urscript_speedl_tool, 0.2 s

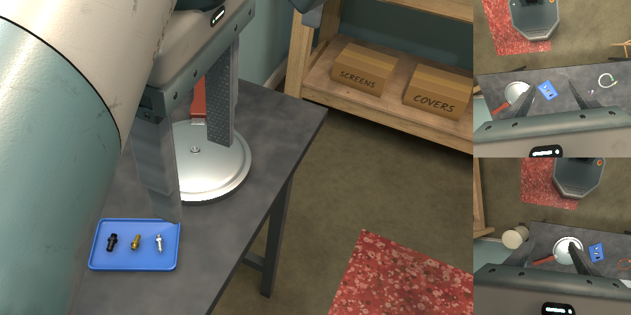R 130 309 587, -1 100 -1, -47 -1 -88, 87. L -30 294 260, 0 100 0, -42 0 -91, 87. Camera 599, 2 73 68, 100 -2 0

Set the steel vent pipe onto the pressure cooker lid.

speedl(in_tool([-0.058, 0.053, 0.078, -0.54, 0.01, 0.00]), a=5) # right
rq_move(162) # right
speedl(in_tool([-0.085, -0.078, 0.166, 0.01, 0.00, -1.64]), a=5) # left
rq_move(162) # left
